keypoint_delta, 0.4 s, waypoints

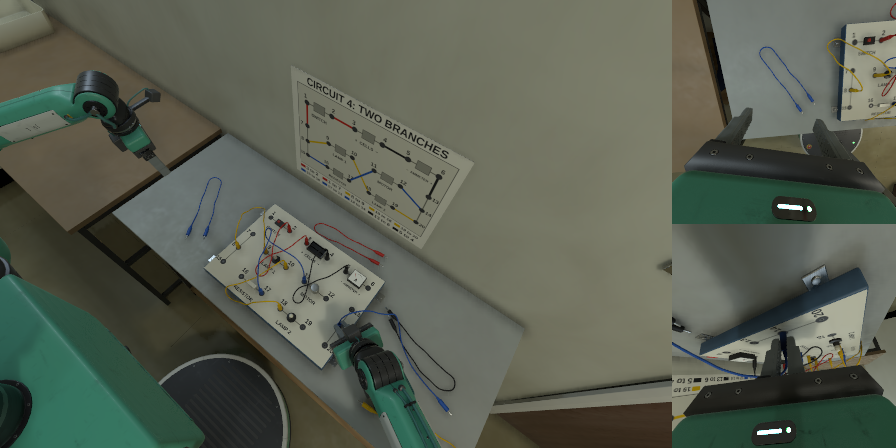R 65 844 215, -32 73 60, -88 1 -48, 10. L -429 643 589, 14 98 11, 61 0 -79, 90. Base. Camera 898, 5 84 53, 100 -6 0

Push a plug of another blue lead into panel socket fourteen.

R500499498511499507490500496 L499499499501500500501501500 B500500500
